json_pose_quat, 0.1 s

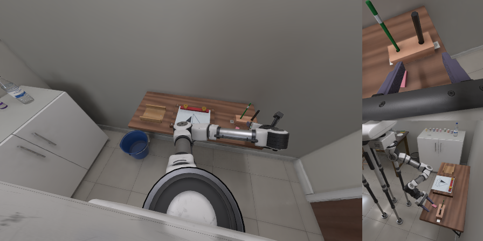R 689 -315 95, 76 -12 -64, -16 -99 0, 70. Base. Camera 244 14 626, 60 11 -79, 18 -98 0
{"arm": {"position": [0.689, -0.315, 0.095], "rotation": [0.035, 0.903, -0.070, 0.423], "gripper": 0.070}, "base": [0.000, 0.000, 0.000]}

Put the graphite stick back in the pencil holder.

{"arm": {"position": [0.686, -0.314, 0.097], "rotation": [0.033, 0.903, -0.069, 0.422]}}
